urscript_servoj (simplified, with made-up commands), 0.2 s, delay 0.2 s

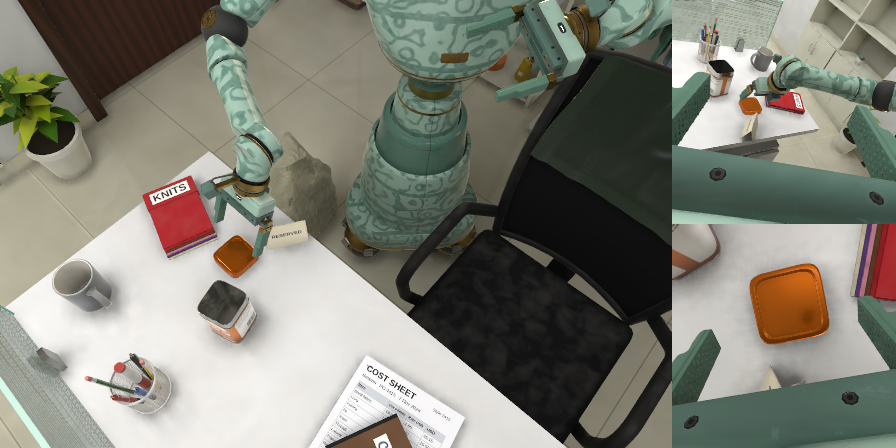R joints 23 51 -29 92 54 -88 95, 484 -472 84, 33 -32 -89, -71 -71 -1, 110. L joints 105 46 -105 128 -3 -3 -74, 406 -29 442, 21 -96 -18, -95 -24 18, 110. Torso joints 378. Camera 986 -267 977, -50 0 -87, 3 100 -2
right: servoj([0.3948, 0.8979, -0.5049, 1.6039, 0.9386, -1.5411, 1.6553])
right: rq_move(0)
left: servoj([1.8379, 0.8014, -1.8357, 2.2253, -0.0523, -0.0555, -1.2847])
left: rq_move(0)
set_torso([0.378])

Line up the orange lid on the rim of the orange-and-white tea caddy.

right: servoj([0.3798, 0.9043, -0.4678, 1.6419, 0.9461, -1.5667, 1.6633])
left: servoj([1.9527, 0.8046, -1.8524, 2.2499, 0.0560, -0.0591, -1.3075])
set_torso([0.353])
